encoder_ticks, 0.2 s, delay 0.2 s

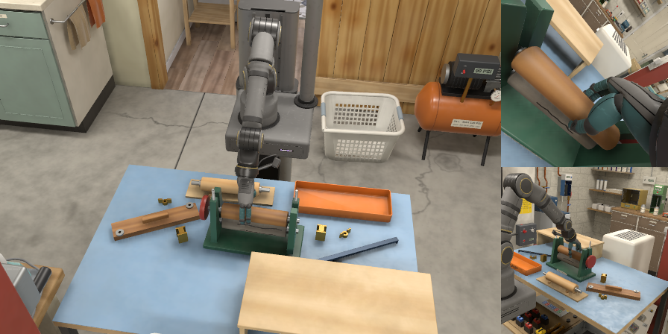R joints -19 21 -16 111 5 12 3, 544 40 965, 0 0 -100, 100 -4 0, 35, tips 13 14 105, 20 61 105, 5 61 106. Torso joints 578. Base. Camera 1471 199 2024, -72 -12 -68, -16 99 0
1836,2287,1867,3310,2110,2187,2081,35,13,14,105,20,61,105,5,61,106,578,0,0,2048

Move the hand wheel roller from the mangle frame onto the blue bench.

1797,2194,1825,3250,2062,2337,2113,19,15,36,99,19,49,102,5,48,102,578,0,0,2048
